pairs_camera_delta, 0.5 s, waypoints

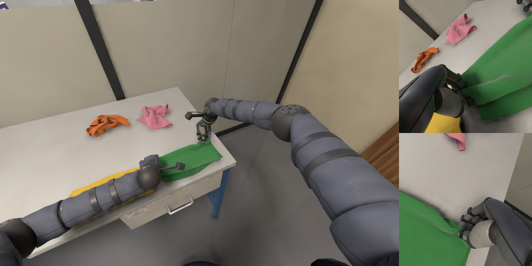R 17 40 810, 7 92 39, -37 -34 87, 2, tips 17 40 124, 24 58 126, 4 57 126, -12 51 122, -27 53 110. L -179 165 698, -4 60 80, 32 77 -55, 0, tips 16 -43 121, 20 -59 124, 4 -58 123, -13 -58 122, -27 -60 109. Base. Head -10 45. Camera 1428, 0 -71 -71

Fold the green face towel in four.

R: position x=+0 y=+0 z=+0 grip=-2 thumb thumb_x=+2 thumb_y=+31 thumb_z=-15 index index_x=-5 index_y=-18 index_z=-8 middle middle_x=+1 middle_y=-9 middle_z=-4 ring ring_x=+0 ring_y=+0 ring_z=+0 little little_x=+0 little_y=+0 little_z=+0 | L: position x=+1 y=-1 z=+2 rotation rx=-0.1 ry=+0.0 rz=+0.0 grip=-1 thumb thumb_x=+3 thumb_y=-22 thumb_z=-11 index index_x=+0 index_y=+17 index_z=-5 middle middle_x=+0 middle_y=+6 middle_z=-2 ring ring_x=+0 ring_y=+4 ring_z=+0 little little_x=+0 little_y=+4 little_z=+0 | base forward=+0 left=+0 turn_left=+0.0
